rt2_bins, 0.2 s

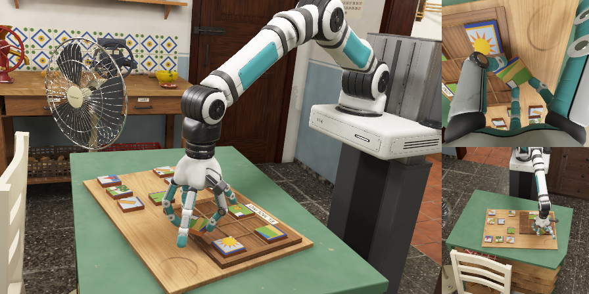R 711 219 70, 1 1 -100, 59 -81 0, 55, tips 0 -37 147, 112 -36 129, 21 28 146, -20 28 146, -112 -36 129. Base. Camera 1036 915 500, -45 -83 -32, -89 45 8

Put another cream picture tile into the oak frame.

0 90 125 129 128 129 192 191 128 128 128 128 128 128 128 128 128 128 128 128 128 128 128 128 128 128
